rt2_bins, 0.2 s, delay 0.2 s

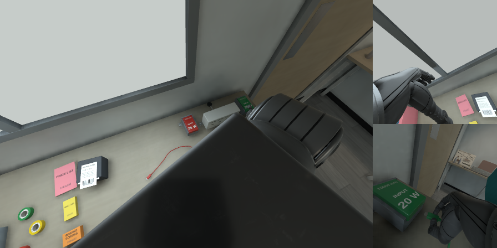R 184 -675 43, 35 -11 -93, -21 -98 3, 2, tips 13 29 91, 15 49 93, 5 38 53, -9 36 47, -18 35 43. L 466 325 588, 0 0 -100, -100 0 0, 81, tips 13 10 103, 18 -89 104, 3 -90 105, -11 -90 102, -24 -88 86. Base. Head -40 62. Camera 101 -41 807, 36 -30 -88, -64 -77 0

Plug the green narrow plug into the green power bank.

0 131 128 129 128 128 111 253 128 128 128 128 128 128 128 128 128 128 128 128 128 128 128 128 128 128 128 128 128 0 128 128 128 128 128 128 128 128 128 128 128 128 128 128 128 128 128 128 128 128
